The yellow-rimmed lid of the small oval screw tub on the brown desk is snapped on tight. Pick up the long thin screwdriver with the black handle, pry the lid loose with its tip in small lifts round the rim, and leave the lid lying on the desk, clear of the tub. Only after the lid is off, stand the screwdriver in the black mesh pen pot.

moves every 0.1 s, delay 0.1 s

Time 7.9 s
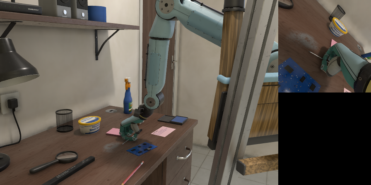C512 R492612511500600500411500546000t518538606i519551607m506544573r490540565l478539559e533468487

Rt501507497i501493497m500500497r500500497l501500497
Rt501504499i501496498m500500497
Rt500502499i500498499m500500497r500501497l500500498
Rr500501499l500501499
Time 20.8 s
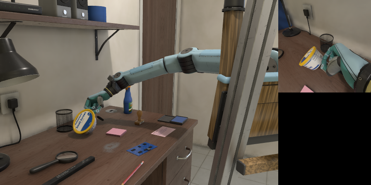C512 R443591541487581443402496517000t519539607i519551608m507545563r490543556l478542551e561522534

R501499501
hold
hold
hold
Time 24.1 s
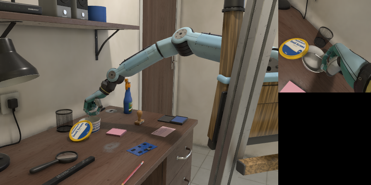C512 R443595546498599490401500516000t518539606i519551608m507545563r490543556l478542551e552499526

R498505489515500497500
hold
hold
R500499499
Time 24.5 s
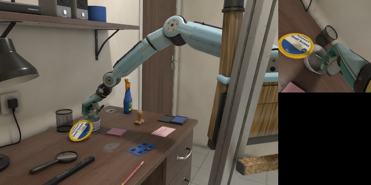C512 R442597543502600507401501516000t518539606i519551608m507545563r490543556l478542551e543489514

R500499499501500499500
hold
hold
hold
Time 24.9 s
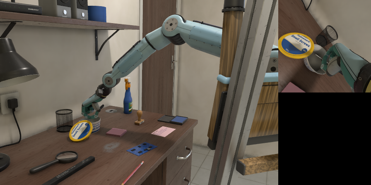C512 R442597543503600509401501516000t518539606i519551608m507545563r490543556l478542551e541488513

R500498493500501500500
R499498488
R498497485
R499496486
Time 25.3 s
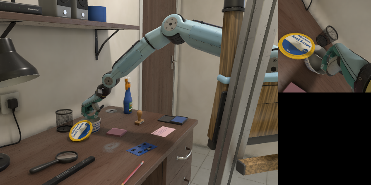C512 R442597542503600509401501517000t518539606i519551608m507545563r490543556l478542551e540487512

R499493489
R499489490
R501489492500502500500
R504490493500504500500
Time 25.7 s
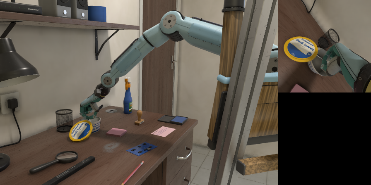C512 R441595538503600509402501517000t518539606i519551608m507545563r490543556l478542551e539484509

hold
hold
hold
R501498499
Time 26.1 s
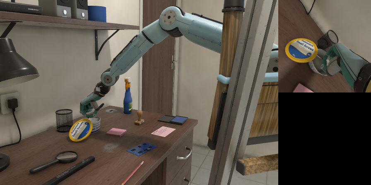C512 R442593536503600508402501521000t518539606i519551608m507545563r490543556l478542551e538481505

hold
hold
R509499495500508500500
R518500492500516500500
R525499488500522500500
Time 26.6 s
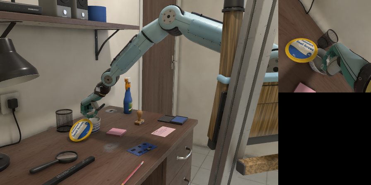C512 R444594535504600508404502527000t518539606i519551608m507545563r490543556l478542551e535477500

R527497488501524500500
R527497487501524500500t500514492i504484487
R526497485501525500500
R526499484501525500500
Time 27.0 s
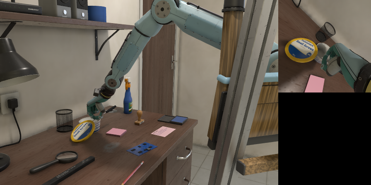C512 R453594531506600506415502552000t518539607i519551608m507545563r490543556l478542551e527471479

R525501482501525500500
R525504481501525500500
R525507480501525500500
R525511479501525500500
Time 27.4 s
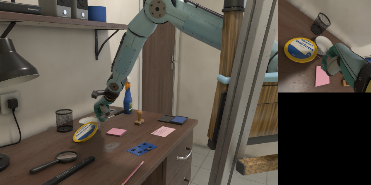C512 R460595526507600505430501571000t518539607i519551608m507545563r490543556l478542551e522471462

R524514478501524499500
R523517476500523499500
R521519476500522499500
R518520477500520500500
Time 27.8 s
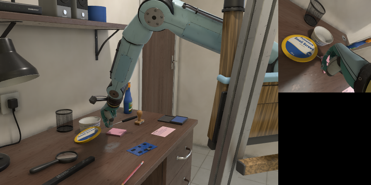C512 R468600519508600503452501588000t518539607i519551608m507545563r490543556l478542551e517476443

R515520479501518500500
R511519482501514500500
R508516486501510499500
R505512491500507500500
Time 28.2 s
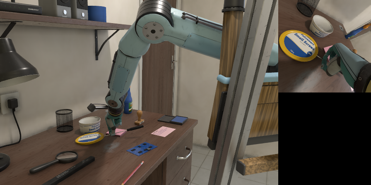C512 R473607512508600502470501595000t518539607i519551608m507545563r490543556l478542551e514485430

R504509494
R506505498500502500500
R510502500
R514499502
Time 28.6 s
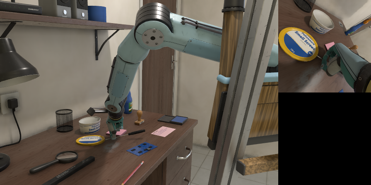C512 R474610511509600502474501597000t518539607i519551608m507545563r490543556l478542551e513489426

R519497503
R522495504499500504500
R523493504499500507500
R518493502
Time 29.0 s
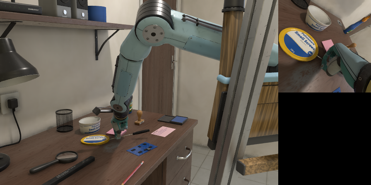C512 R480609512507600501474501597000t518539607i519551608m507545563r490543556l478542551e514487427

R510495500499500504500
hold
hold
hold
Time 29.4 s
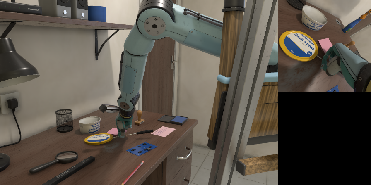C512 R483608512502600500474500597000t518539607i519551608m507545563r490543556l478542551e515482430

hold
hold
R501499501
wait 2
R501499500
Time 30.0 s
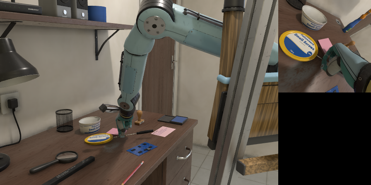C512 R483608512502600500474501597000t518539607i519551608m507545563r490543556l478542551e515482431

hold
R501499500
hold
R501499500500500499500
R499499500501500492500
R498499499503500485500
R496498498504500479500
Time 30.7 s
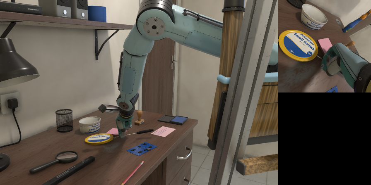C512 R483608513506600500474501597000t518539607i519551608m507545563r490543556l478542551e515483431

R496497499505500477500e494529479
R496496499505500476500e495527485
R498495499504500477500e495525491
R503495500503500484500
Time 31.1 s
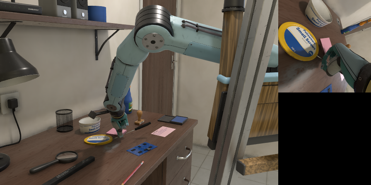C512 R482607513531595505475503597000t518539607i519551608m507545563r490543556l478542551e513491424

R508496501502500491500
R514497502
R517498502500500500500
R520495503499500505500
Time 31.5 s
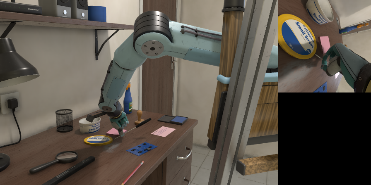C512 R485606513542591508475503597000t518539607i519551608m507545563r490543556l478542551e512495422

R520494503498500510500
R516494502498500510500
hold
hold
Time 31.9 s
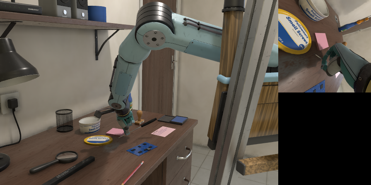C512 R491605514533594506475503597000t518539607i519551608m507545563r490543556l478542551e514489423

hold
hold
R493487500499500508500
R484475500497500515500
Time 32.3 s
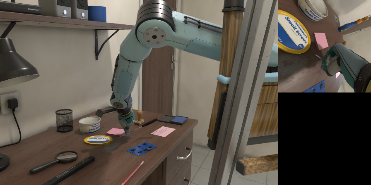C512 R491605514532595505475503597000t518539607i519551608m507545563r490543556l478542551e514488423

R478466500496499522500
R476464500496499524500
R475463500496499525500
R475463500495500525500t499513492i504484485
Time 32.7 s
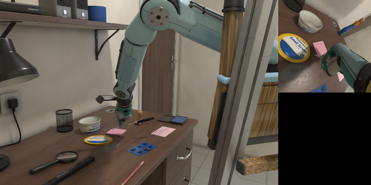C512 R483595514509600501474501596000t518539607i519551608m507545563r490543556l478542551e518476428

R474463500495499525500
R475464500495499525500
R473464501495499525500
R471465503495499525500
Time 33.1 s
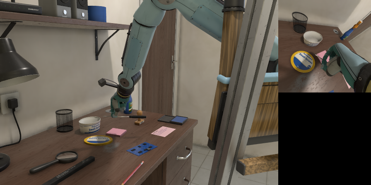C512 R473584514481598496473499596000t518539606i519551608m507545563r490543556l478542551e525462438

R467464508495499524500
R463465512495498524500
R460465515494498525500
R458466516494498525500
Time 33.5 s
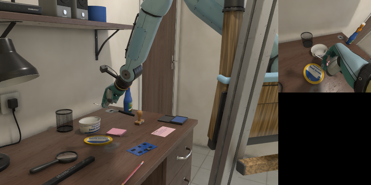C512 R461573516456589490472497596000t518539606i519551608m507545563r490543556l478542551e531453452

R458466516494498525500e513499546
R457466516494498525500
R457466516494498525500
R457467517494498525500
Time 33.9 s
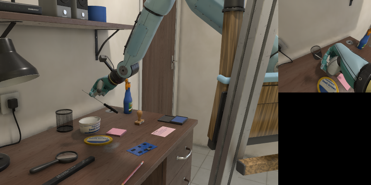C512 R445561521433573483471496596000t518539606i519551608m507545563r490543556l478542551e536452467

R457468517494498525500
R456470518494497525500
R454474521494497525500e494530535
R452479525494497524500
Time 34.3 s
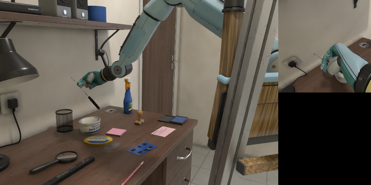C512 R430550526417550476470494595000t518539606i519551608m507545563r490543556l478542551e537456480

R449484528493497524500
R448489530493497524500
R450494529493497524500
R456498525493497523500
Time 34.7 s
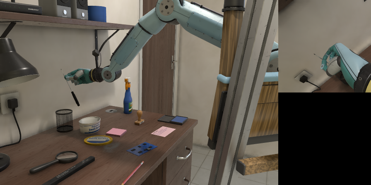C512 R412544535408524470468493594000t518539606i519551608m507545563r490543556l478542551e533470491

R471501516495498517500
hold
R496500502
hold
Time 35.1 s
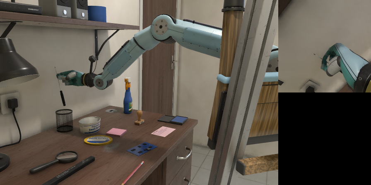C512 R402543540406506467467493594000t518539606i519551608m507545563r490543556l478542551e530488499

hold
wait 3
R501499498
R501499497
hold
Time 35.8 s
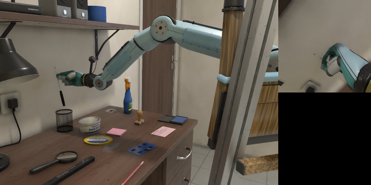C512 R402543540406506467467493594000t518539606i519551608m507545563r490543556l478542551e529489499

hold
R501498499
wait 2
R501515500
R501533500
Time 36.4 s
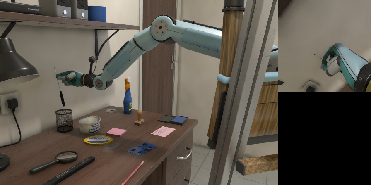C512 R402543540406506467467493594000t518539606i519551608m507545563r490543556l478542551e529489499

R500550499501500497500e490535500
R497555498502500495500
R495551497503500493500
R495545497503500492500
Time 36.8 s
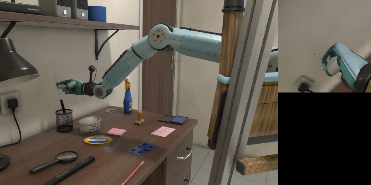C512 R402557540406508467467493594000t518539606i519551608m507545563r490543556l478542551e527498499

R495534496502500492500
R496525497502500493500
R496516498502501494500
R497511498502501495500
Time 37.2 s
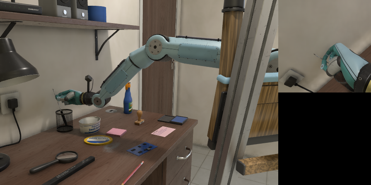C512 R400570539407517467466493594000t518539606i519551608m507545563r490543556l478542551e524507498

R498505498
hold
hold
R501499499
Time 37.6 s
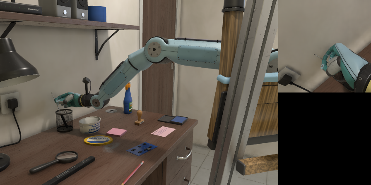C512 R399574539408522469466493594000t518539606i519551608m507545563r490543556l478542551e524509497

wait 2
R501500499
R501501499
R501501500
hold
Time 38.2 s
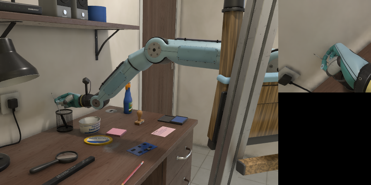C512 R399574539408522469466493594000t518539606i519551608m507545563r490543556l478542551e523509497

hold
hold
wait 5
Rt499507497i502491493
Rt500501500i500499500
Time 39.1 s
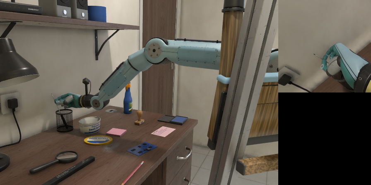C512 R399575539408522469466493594000t518539606i519551608m507545563r490543556l478542551e524510497

Rt500499500i500501500
Ri500501500
Rt500498500i500501500
Rt500498500i500503500m500500501r500499501l500500501
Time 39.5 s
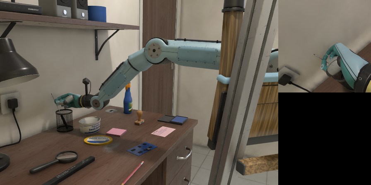C512 R399575539408522469466493594000t518538607i519551608m507545563r490543556l478542551e524510497

Rt500495500i499508500m500499505r500498503l500498504
Rt500492500i499510500m500498507r500496505l500499503
Rt499490501i498511500m500498508r500498506l501498505
Rt499489499i499511499m499500506l500500503
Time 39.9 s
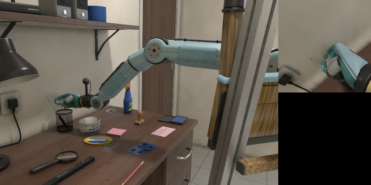C512 R399575539408522469466493594004t518533607i519559608m507544568r490541559l478541554e524510497

Rt499491500i499509499r500500502l500500503
Rt499495499m500500502r500500502l500500502
Rt499499500r500500502
Rt500501500r500500502
